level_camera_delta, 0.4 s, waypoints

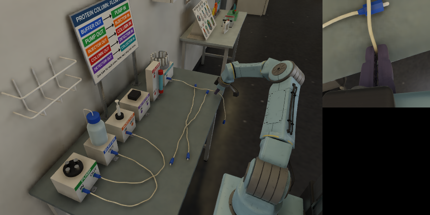R 309 789 1078, -26 92 31, 48 -15 86, 3. Base. Camera 821, -1 64 77, 100 2 0

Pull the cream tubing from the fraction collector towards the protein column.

R441371510497524467497 B500500500
